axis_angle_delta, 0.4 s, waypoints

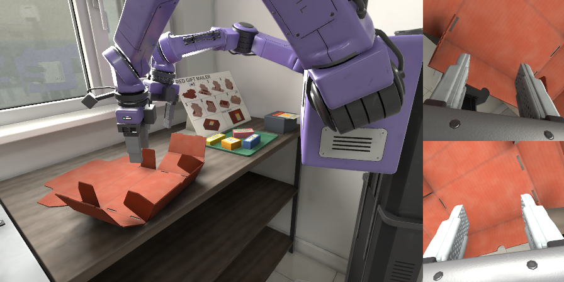R 533 40 182, 20 12 -97, -44 -88 -19, 62. L 502 186 160, 12 -14 -98, 29 -94 17, 55. Base. Camera 155 660 382, 30 -89 -35, -95 -31 -4

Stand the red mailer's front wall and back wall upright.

right position: 3.5 -2.4 -0.5; rotation: 0.08 0.16 -0.98 30.7; gripper: 7.7
left position: -5.8 -1.2 -4.8; rotation: 0.05 0.20 0.98 46.2
base: 0.0 0.0 0.0
